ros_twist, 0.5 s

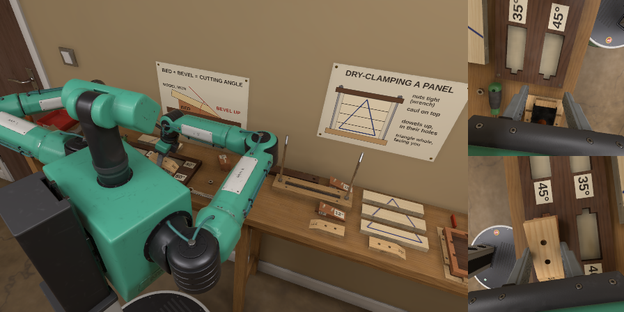R 369 305 95, -15 30 -94, 91 41 -1, 43. L 285 536 138, 1 -1 -100, -93 -36 -1, 54. Base. Camera -155 -550 885, 59 52 -62, 68 -74 2

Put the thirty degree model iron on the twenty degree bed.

right_twist: {linear: {x: -0.008, y: 0.023, z: -0.019}, angular: {x: 0.01, y: 0.00, z: -0.07}}
right_gripper: {position: 0.033}
left_twist: {linear: {x: 0.000, y: -0.001, z: 0.000}, angular: {x: 0.00, y: 0.00, z: 0.00}}
left_gripper: {position: 0.054}
cmd_vel: {linear: {x: 0.000, y: 0.000}, angular: {z: 0.000}}
